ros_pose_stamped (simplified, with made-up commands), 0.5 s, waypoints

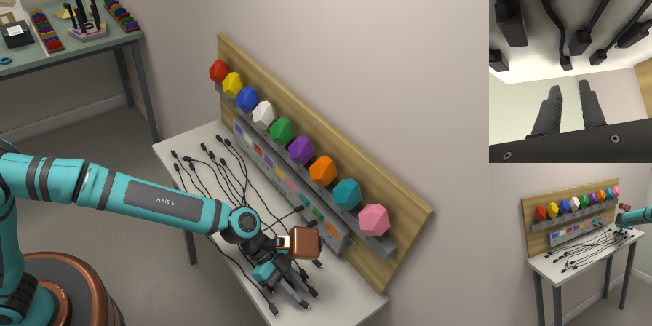R 891 -244 868, 56 -61 -56, 74 68 0, 22. Camera 682 -624 1761, 13 68 -72, 98 -18 0
pose: {position: {x: 0.8914, y: -0.2445, z: 0.8681}, orientation: {x: 0.355, y: 0.809, z: -0.190, w: 0.429}}
gripper: {position: 0.0224}

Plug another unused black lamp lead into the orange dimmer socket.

pose: {position: {x: 0.8967, y: -0.2504, z: 0.8356}, orientation: {x: 0.355, y: 0.809, z: -0.190, w: 0.428}}
